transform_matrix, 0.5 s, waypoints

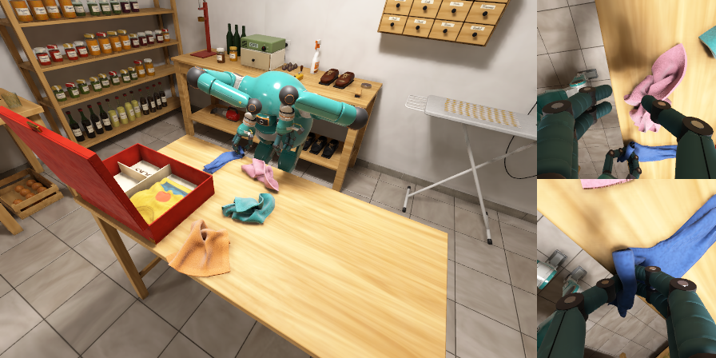R 413 26 25, 24 -18 -95, 76 -58 30, 3, tips 0 -9 143, 12 10 145, -12 12 145. L 443 273 139, -1 -1 -100, 99 -17 -1, 35, tips 0 27 145, 12 -25 147, -12 -26 147. Base. Camera 1271 660 714, -68 -37 -63, -51 86 5
right matrix: 0.609 0.757 0.237 0.413 0.793 -0.581 -0.181 0.026 0.000 0.298 -0.955 0.025; gripper: 0.003; thumb: 0.000 -0.009 0.143; index: 0.012 0.010 0.145; middle: -0.012 0.012 0.145
left matrix: 0.170 0.985 -0.007 0.443 0.985 -0.170 -0.006 0.273 -0.007 -0.006 -1.000 0.139; gripper: 0.035; thumb: 0.000 0.027 0.145; index: 0.012 -0.025 0.147; middle: -0.012 -0.026 0.147
base: 0.000 0.000 0.000

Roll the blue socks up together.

right matrix: 0.615 0.766 0.186 0.414 0.788 -0.597 -0.148 0.025 -0.002 0.238 -0.971 0.029; gripper: 0.000; thumb: 0.000 0.003 0.138; index: 0.012 0.001 0.141; middle: -0.012 0.001 0.141
base: 0.001 0.000 0.000
